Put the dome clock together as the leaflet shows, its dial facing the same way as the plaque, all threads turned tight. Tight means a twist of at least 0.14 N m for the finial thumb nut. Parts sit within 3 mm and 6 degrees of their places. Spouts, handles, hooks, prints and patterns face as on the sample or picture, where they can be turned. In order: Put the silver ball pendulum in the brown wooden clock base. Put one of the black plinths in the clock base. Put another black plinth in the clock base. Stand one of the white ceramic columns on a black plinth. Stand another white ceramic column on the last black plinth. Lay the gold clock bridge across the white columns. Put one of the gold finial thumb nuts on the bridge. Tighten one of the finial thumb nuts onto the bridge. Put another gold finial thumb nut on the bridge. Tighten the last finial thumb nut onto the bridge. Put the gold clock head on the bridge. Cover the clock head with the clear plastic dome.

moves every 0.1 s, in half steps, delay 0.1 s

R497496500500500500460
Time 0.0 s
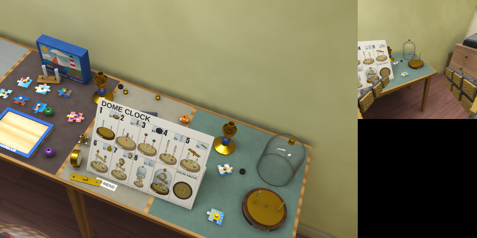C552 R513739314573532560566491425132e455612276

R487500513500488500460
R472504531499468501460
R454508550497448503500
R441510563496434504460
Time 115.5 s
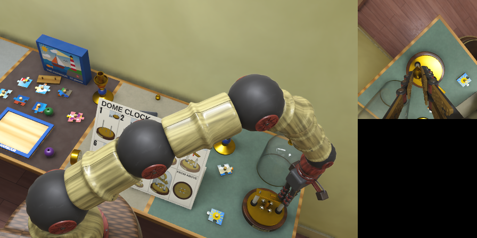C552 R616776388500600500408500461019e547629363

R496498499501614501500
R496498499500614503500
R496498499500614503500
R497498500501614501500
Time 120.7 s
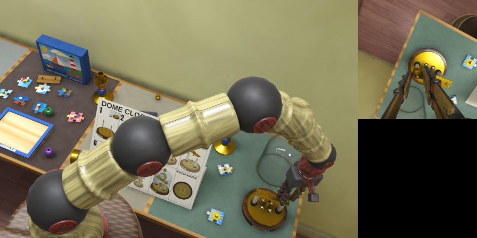C552 R616776388499600501403499477028e546630363

R497498500501394499500
R497496500501434499500
R497496497499476499500
R497496497499496499500
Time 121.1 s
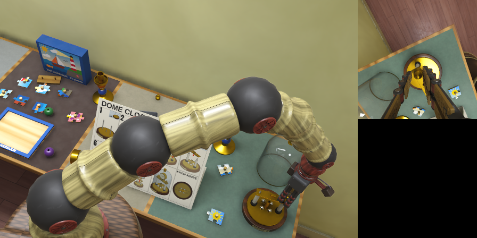C552 R616776388499600500433500426028e546630363

R496496499500500500489
hold
hold
hold
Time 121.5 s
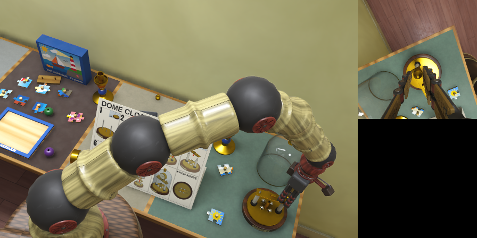C552 R616776388499600500434500425028e546630363

hold
hold
hold
hold
R497496497500508500500
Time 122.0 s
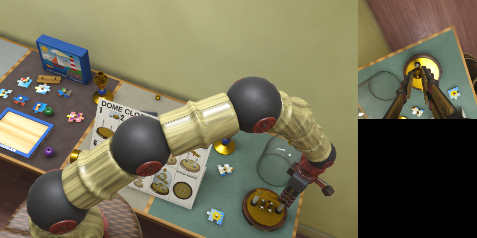C552 R616776388499600500433500425020e546630363

R497496497500546500500
R497496497500588500500
R497496497500608500500
R497496497500614500500
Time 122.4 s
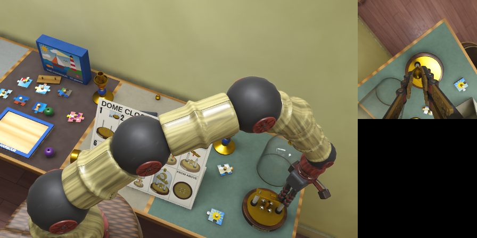C552 R616776388499600500413500451020e545630363

R496496499500614500500
R496496499500614500500
R496496499501614501500
R496496499501614501500
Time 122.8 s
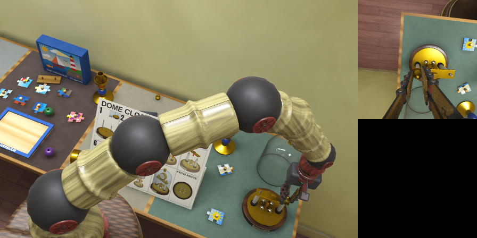C552 R616776387500600500405500531020e545630363

R496496499500614503500
R497496500499614501500
R497496500500614500500
R497496500500614500500
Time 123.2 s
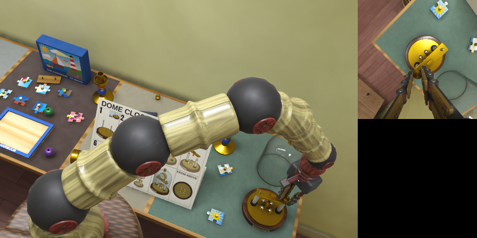C552 R616776387499600500460500591020e545630363

R497496500501614501500
R497496500501614501500
R497496500500614500500
R497496500500614500500
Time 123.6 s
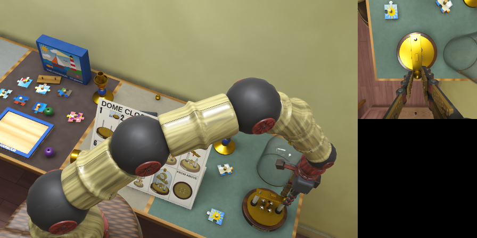C552 R616776387499600500541500591020e545631363

R499496501501614499500
R499496501501614499500
R499496501500612500500
R499496501501612501500
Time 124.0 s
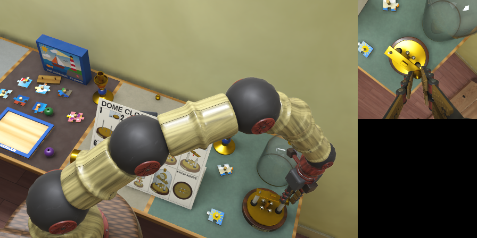C552 R616776387500600500595500531020e545631363

R499496501500614500500
R500498500500614500500
R500498500500614500500
R500498500501606499509
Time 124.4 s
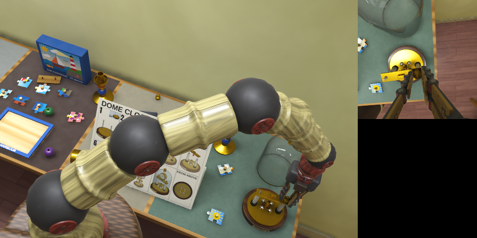C552 R616776387499600500587501451020e545631363

R499498499501568499500
R499496499501526499500
Re517498506
R499496499500500500500
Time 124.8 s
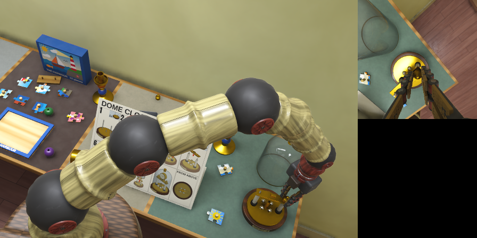C552 R616776388499600500552500414020e545631363

hold
hold
hold
hold
